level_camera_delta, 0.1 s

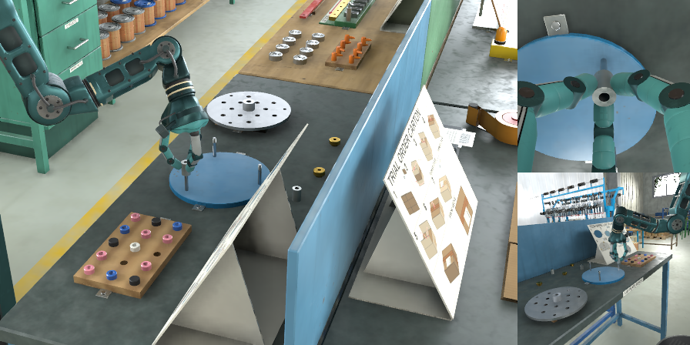R -148 858 1509, -1 100 1, -57 -1 82, 14, tips 0 -15 151, 13 8 152, -13 8 152. Base. Camera 940, 1 50 86, 100 -1 0

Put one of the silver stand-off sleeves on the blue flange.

R500507500500500500486t500509495i486492492m513493492
